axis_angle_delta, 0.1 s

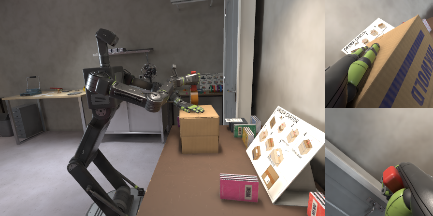R 618 166 418, 49 87 3, 87 -49 10, 61, tips 15 -36 107, 20 41 65, 6 39 66, -9 32 65, -19 31 66. L 542 -50 160, 30 -35 -89, -58 67 -46, 29, tips 56 -104 74, 27 -143 97, 4 -153 102, -18 -145 97, -40 -123 85. Base. Camera 452 -1226 528, -7 97 -23, 100 5 -7

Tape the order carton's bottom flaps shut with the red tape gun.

right position: 0.2 -0.4 0.3; rotation: -1.00 0.01 0.05 4.1; gripper: 6.4; thumb: 0.0 0.0 0.0; index: 0.0 0.3 -0.4; middle: -0.1 0.3 -0.5; ring: -0.1 0.2 -0.8; little: 0.1 0.0 -0.4
left position: 0.1 0.3 -1.2; rotation: 0.82 0.51 0.26 1.3; gripper: 2.7; thumb: 0.0 0.1 0.1; index: 0.0 0.2 0.3; middle: -0.1 0.3 0.4; ring: 0.0 0.1 0.2; little: 0.0 0.0 0.0
base: 0.0 0.0 0.0
